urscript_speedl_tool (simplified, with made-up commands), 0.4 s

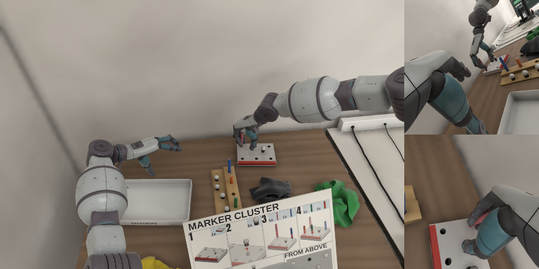R 136 871 900, 11 99 -4, -71 11 69, 33, tips 22 31 153, 30 85 154, 6 84 154. L -199 809 770, 42 87 27, -74 49 -46, 119, tips 21 14 152, 30 -130 154, 6 -130 154. Base. Camera 931, -4 66 75, 100 6 0

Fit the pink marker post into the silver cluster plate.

right: speedl(in_tool([0.001, 0.000, 0.005, 0.00, 0.00, 0.00]), a=5)
right: rq_move(179)
right: set_thumb([0.000, 0.000, 0.000])
right: set_index([0.003, 0.003, 0.000])
right: set_middle([0.000, 0.006, 0.003])
left: speedl(in_tool([0.000, 0.000, 0.000, 0.00, 0.00, 0.00]), a=5)
left: rq_move(0)
left: set_thumb([0.000, 0.000, 0.000])
left: set_index([0.000, 0.000, 0.000])
left: set_middle([0.000, 0.000, 0.000])
set_base([0.000, 0.000, 0.000])
